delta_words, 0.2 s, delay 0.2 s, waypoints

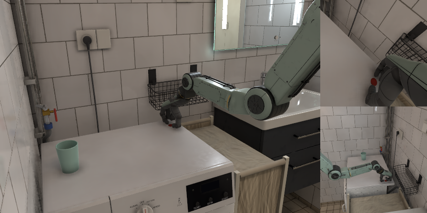R 36 477 1129, 0 100 0, -57 0 82, 18, tips 22 30 129, 23 81 130, 8 52 89, -14 48 80. Camera 474, -1 32 95, 100 3 0

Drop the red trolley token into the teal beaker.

R down 3 tipaway 0 close 7t500505500i500496501m500500500r500500499
